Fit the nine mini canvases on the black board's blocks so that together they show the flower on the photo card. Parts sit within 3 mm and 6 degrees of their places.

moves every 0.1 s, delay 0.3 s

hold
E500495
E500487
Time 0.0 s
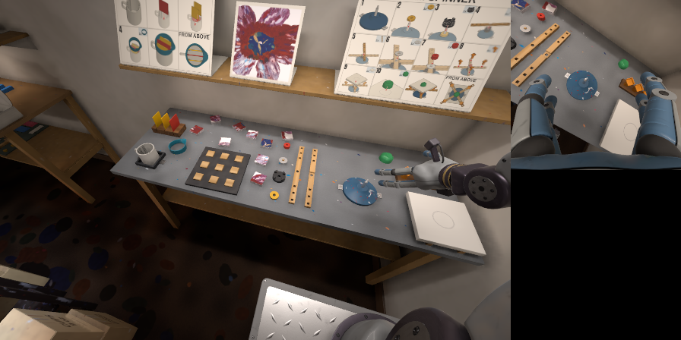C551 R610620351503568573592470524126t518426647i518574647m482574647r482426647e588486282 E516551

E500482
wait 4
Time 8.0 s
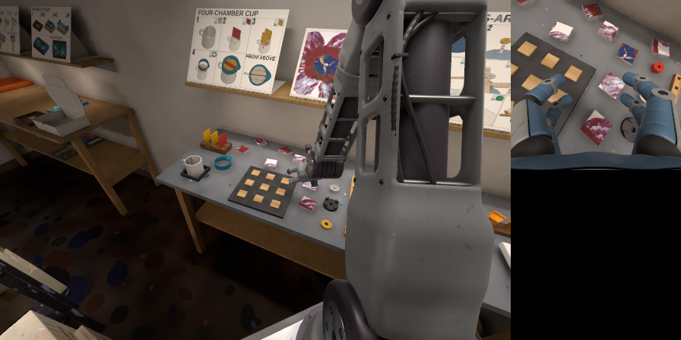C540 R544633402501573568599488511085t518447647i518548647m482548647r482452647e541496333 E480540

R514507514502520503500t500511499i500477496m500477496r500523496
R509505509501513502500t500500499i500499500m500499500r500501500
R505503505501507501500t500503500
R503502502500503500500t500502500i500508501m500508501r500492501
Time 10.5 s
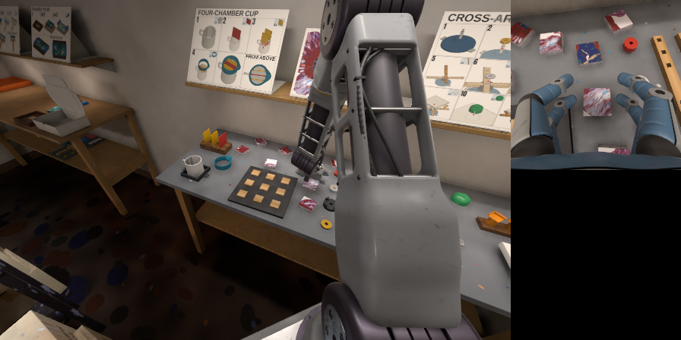C540 R558645414535574558586500449064t518460646i518540646m482540646r482460646e537508346 E480540

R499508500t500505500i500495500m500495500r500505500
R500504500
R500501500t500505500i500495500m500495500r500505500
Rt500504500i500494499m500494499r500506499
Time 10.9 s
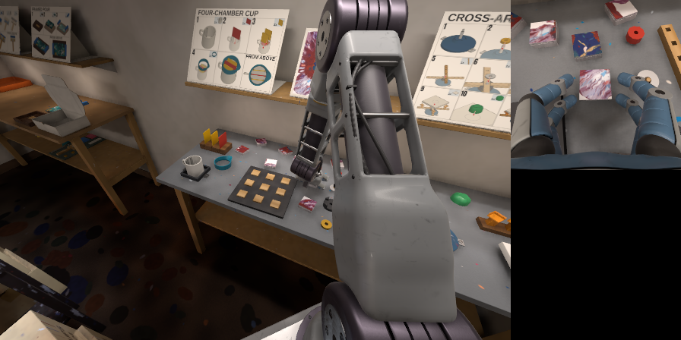C540 R558652414534574558586500449063t518460646i518540646m482540646r482460646e537514350 E480540

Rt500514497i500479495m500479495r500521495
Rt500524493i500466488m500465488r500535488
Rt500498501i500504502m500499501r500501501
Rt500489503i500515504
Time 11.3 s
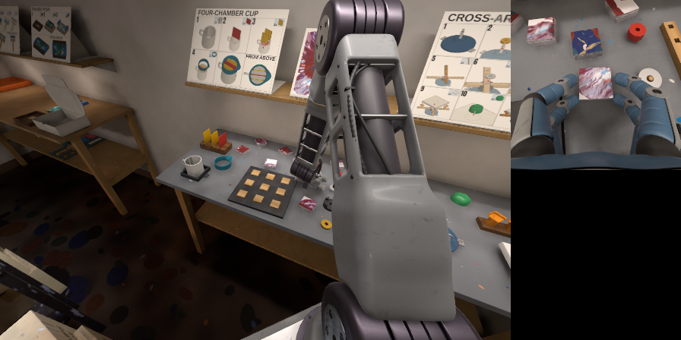C540 R558653414534574558586500449052t518466646i518534646m482535646r482465646e537515351 E480540

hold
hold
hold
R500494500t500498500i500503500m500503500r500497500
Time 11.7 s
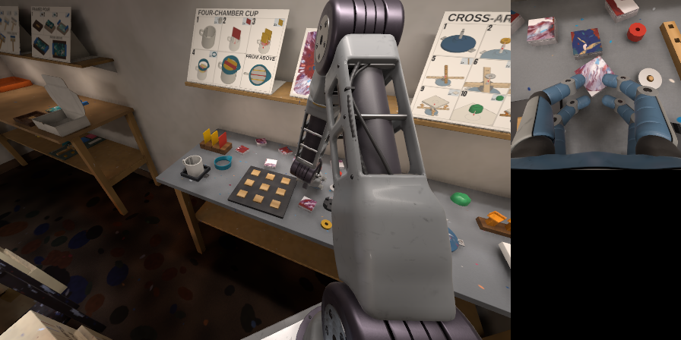C540 R558653414534574558586500449034t518473646i518523645m482523645r482477645e537515351 E480540

R500487500t500495500i500505500m500506500r500494500
R501480501500498500500t500493500i500507500m500507500r500492500
R502477502501495501500
R504477504501491501500
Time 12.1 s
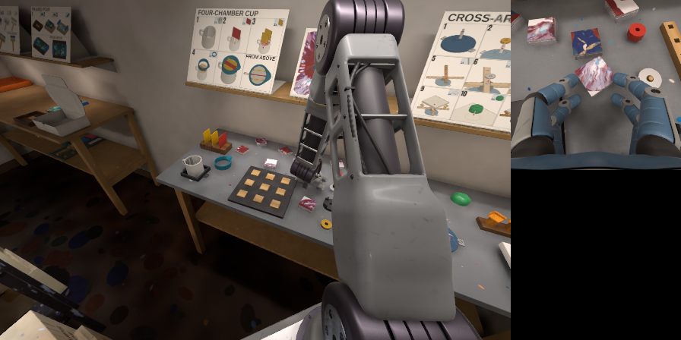C540 R558652414534574558586500449050t518467647i518533646m482533647r482468647e537514350 E480540

R504480506501487500500
R506486509501483500500
R507493510501481500500
R508500511500480499500
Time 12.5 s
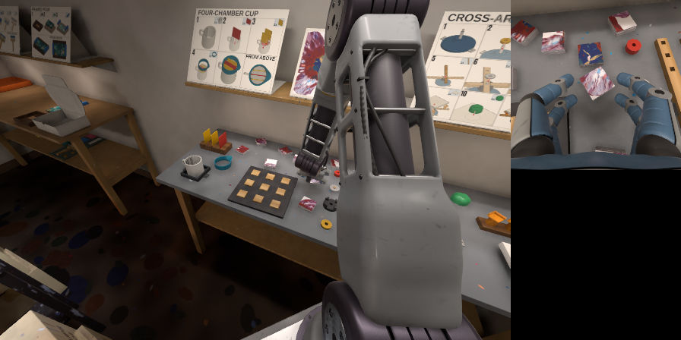C540 R559643415530573561589501455063t518460647i518539646m482539647r482460647e539507345 E480540

R507504511500480499500
R506507510499482499500
R505509508499485500500
R504510506500489500500
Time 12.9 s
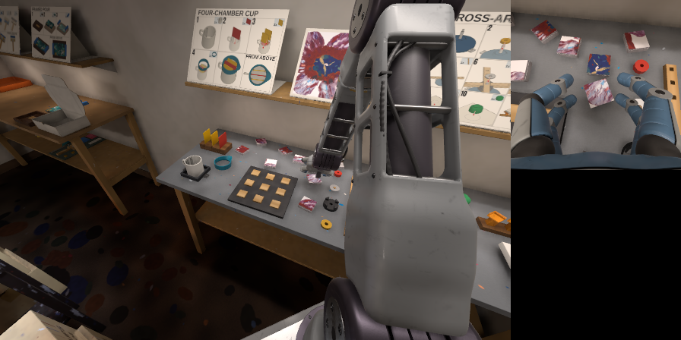C540 R561640420514572568598501479064t518460647i518539646m482539647r482460647e548505342 E480540

R503508504500493500500
R501505502500496500500
hold
R500500501
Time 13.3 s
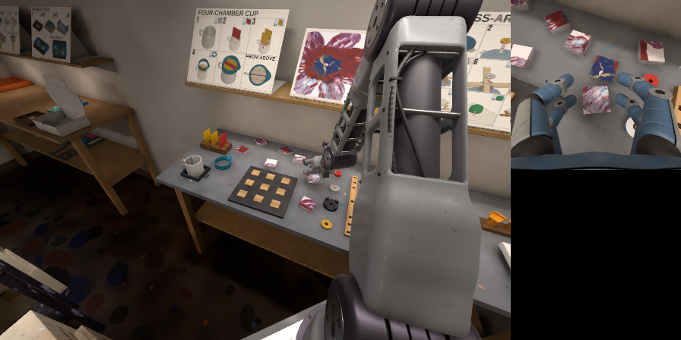C540 R563643423499573568600500501064t518460647i518539646m482539647r482460647e555509344 E480540

hold
hold
R500500500
hold
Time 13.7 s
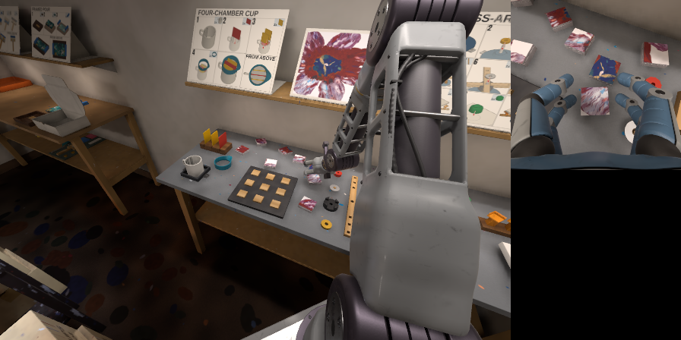C540 R563644424497573568600500505064t518460647i518539646m482539647r482460647e556510345 E480540

hold
R499505500500499500500
R498510501
R498515501
R498516501
R499515500
R500511500t500502500i500498500m500498500r500502500
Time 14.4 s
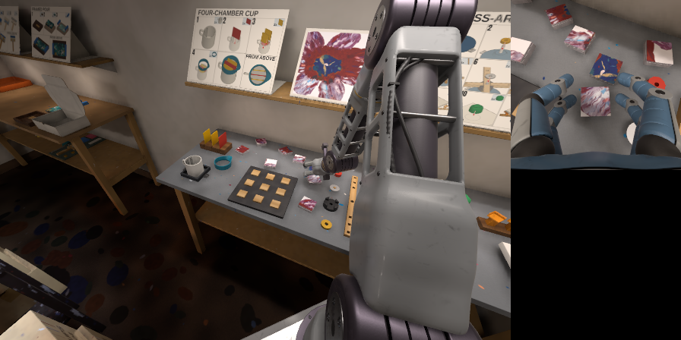C540 R562647424496573568600500505064t518460647i518539646m482539647r482460647e556512346 E480540

R500507500t500505500i500495500m500495500r500505500
hold
R500501500t500505500i500495500m500495500r500505500
Rt500504500i500494500m500494499r500506499
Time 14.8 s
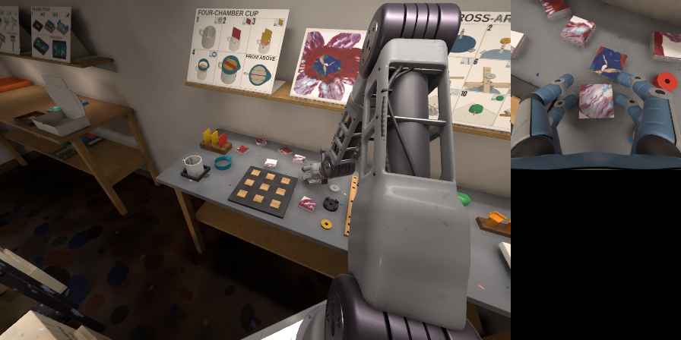C540 R562652424496573568600500505063t518460647i518539646m482539647r482460647e557516349 E480540

Rt500514497i500481496m500480495r500520495
Rt500522493i500469490m500467489r500533489
Rt500498500i500504501m500499500r500502500
R500499500
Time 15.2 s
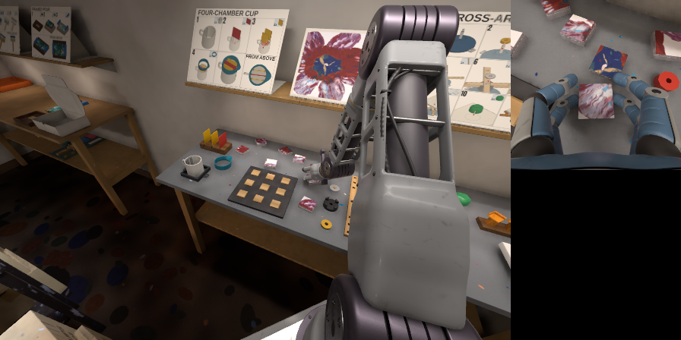C540 R562653424496573568600500505050t518467647i518532646m482534647r482465647e557517350 E480540

R500494500
R499488499i500509501
R493480498500501500500r500503500
R485476495500503500500t500498500i500502500m500499500r500502500
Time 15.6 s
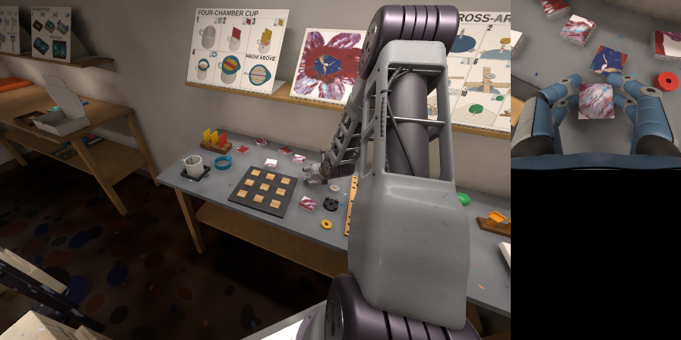C540 R562653424496573568600500505042t518470646i518528646m482535647r482465647e557517350 E480540

R473476492500504500500
R461480488500506501500
R448486485500508501500
R440491482500509501500
